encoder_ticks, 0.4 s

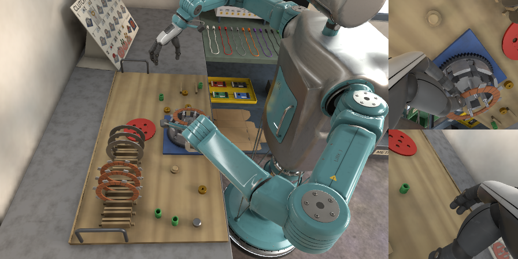R joints 97 66 -86 111 76 -58 24, 535 -270 971, 0 0 -100, 91 42 0, 79, tips 15 0 124, 24 94 125, 6 94 125. L joints 93 58 -91 114 113 -54 139, 449 95 966, 1 -98 -21, 9 -20 98, 0, tips 15 -40 124, 16 -53 126, 7 -45 63. Torso joints 262. Base. Camera 508 676 1552, -8 -69 -72, -100 4 8
3156,2796,1067,3306,2911,1394,2316,79,15,0,124,24,94,125,6,94,125,3102,2702,1007,3343,3336,1437,3631,0,15,-40,124,16,-53,126,7,-45,63,262,0,0,2048

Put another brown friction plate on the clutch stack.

3156,2796,1067,3305,2911,1394,2316,79,15,0,124,24,94,126,6,94,125,3082,2698,999,3339,3318,1458,3630,0,16,-48,121,18,-44,122,7,-45,63,262,0,0,2048
